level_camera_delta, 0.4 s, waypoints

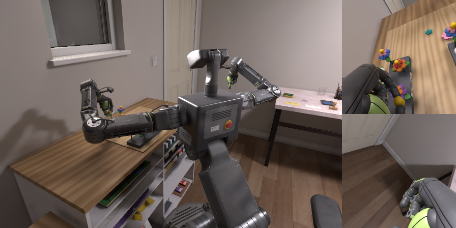R 429 401 1427, 0 100 0, 17 0 99, 19, tips 17 23 106, 17 71 108, 6 43 74, -10 40 66, -21 39 60. L -353 466 1069, 13 99 -1, -13 1 -99, 4, tips 18 -33 106, 19 -59 108, 6 -45 64, -10 -43 57, -22 -42 52. Base. Camera 637, 0 40 92, 100 -1 0

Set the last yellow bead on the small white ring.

R500500500500501500499t500499501i501499500m500500499r500500500l500500500 L589516462500501499496t500497498i501506497m500499499r500500499l500500500 B500500500
